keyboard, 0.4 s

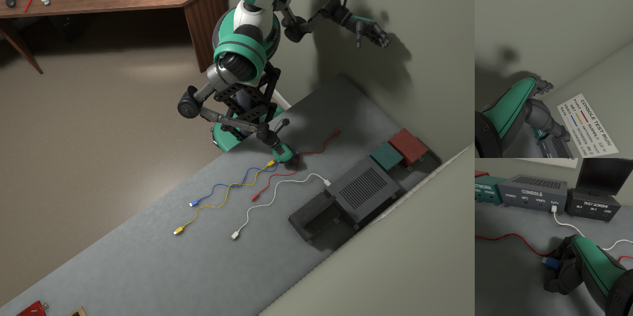R 179 1463 614, 44 87 21, 43 0 -90, 19, tips 17 23 106, 17 71 108, 6 44 74, -10 41 66, -21 39 59. L 453 1029 879, 20 12 -97, -97 -11 -22, 96, tips 15 12 123, 21 -106 124, 4 -106 125, -13 -107 122, -28 -104 102. Base. Camera 1465, -5 92 38, 100 6 0

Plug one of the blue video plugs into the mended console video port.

R> f5 x2 thumb 0 3 0 index 0 -2 0
